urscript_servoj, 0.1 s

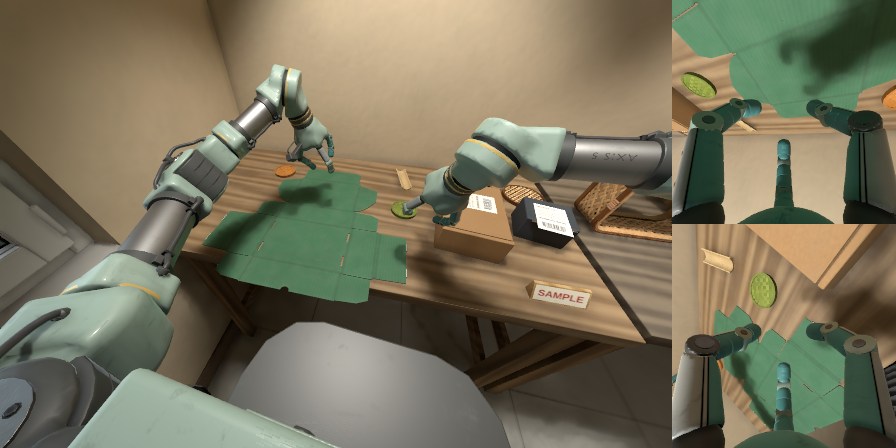R joints 109 29 -102 112 -129 81 65, 558 -64 148, 50 16 -85, -87 4 -50, 59, tips 0 -38 146, 33 18 147, -32 18 147. L joints 83 30 -56 63 -142 110 97, 696 237 145, 33 -23 -91, -21 93 -31, 59, tips 0 37 146, 32 -19 146, -33 -19 146. Torso joints 257. Base. Camera 105 23 496, 68 20 -70, 29 -96 0
servoj([1.8976, 0.5081, -1.7775, 1.9502, -2.2496, 1.4157, 1.1291]) # right
rq_move(150) # right
set_thumb([0.000, -0.038, 0.146]) # right
set_index([0.033, 0.018, 0.147]) # right
set_middle([-0.032, 0.018, 0.147]) # right
servoj([1.4544, 0.5321, -0.9743, 1.0963, -2.4864, 1.9116, 1.6864]) # left
rq_move(149) # left
set_thumb([0.000, 0.037, 0.146]) # left
set_index([0.032, -0.019, 0.146]) # left
set_middle([-0.033, -0.019, 0.146]) # left
set_torso([0.257])
set_base([0.000, 0.000, 0.0000])

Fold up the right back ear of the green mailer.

rq_move(149) # right
set_index([0.033, -0.019, 0.146]) # left
set_base([0.015, -0.016, 0.1051])
